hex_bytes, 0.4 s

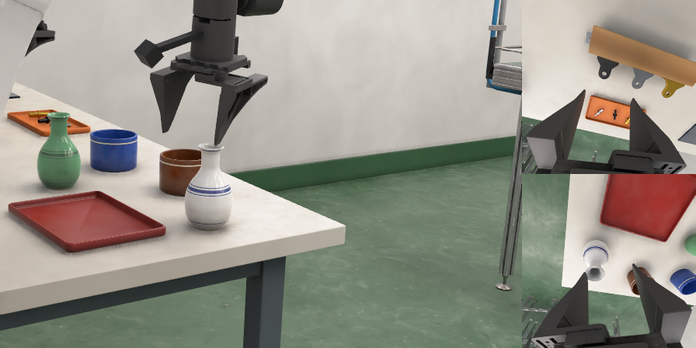R -79 244 1117, -3 99 10, -91 -7 41, 75. L -473 249 1566, 0 100 -3, -66 3 75, 75. Camera 374, 1 26 97, 100 -5 0

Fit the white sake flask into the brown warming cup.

80B73E7D67096C5275000800800800800800800000
